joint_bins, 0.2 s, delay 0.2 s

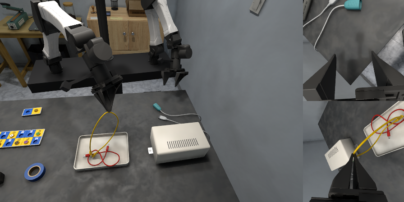R joints 31 33 66 40 89 -99, 579 -38 227, 56 35 -75, -56 -51 -65, 2. L joints -25 -21 157 16 70 101, 324 315 79, 53 -12 -84, -74 -54 -39, 75. Camera 973 -33 657, -66 25 -71, 28 96 8

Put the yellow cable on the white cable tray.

128 140 124 120 128 138 0 128 128 128 128 128 128 255
